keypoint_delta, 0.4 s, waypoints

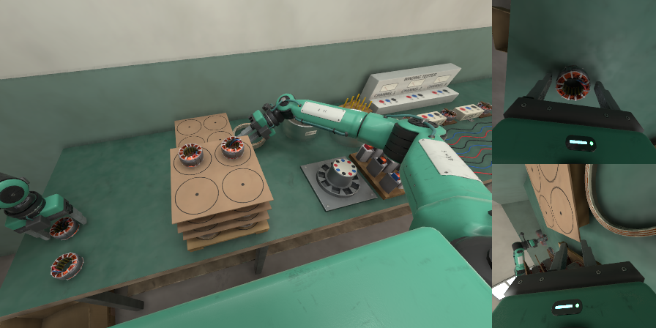R -14 528 561, -79 57 -22, 55 82 15, 28. L -551 587 238, 1 100 -1, 86 0 51, 86. Base. Head -16 50. Camera 609, 0 77 64, 100 0 0

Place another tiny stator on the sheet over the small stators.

R500500500500500499500500499 L500502499501501500501501500 B500500500
